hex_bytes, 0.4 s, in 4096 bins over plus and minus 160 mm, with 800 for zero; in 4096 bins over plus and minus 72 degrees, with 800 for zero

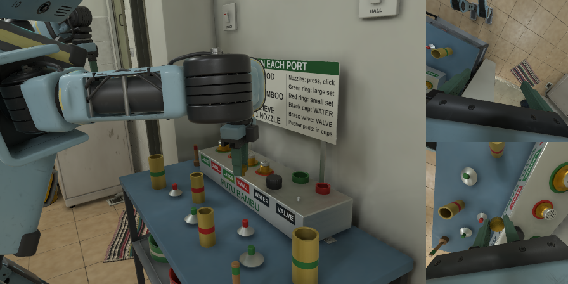R 49 323 783, 0 100 0, 48 0 88, 28. L -450 117 1199, 0 100 1, -66 0 75, 110. Base. Camera 463, -2 30 95, 100 7 0

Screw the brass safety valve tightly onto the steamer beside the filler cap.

43177372B80D8063F4FF5800800800800800800000800800800
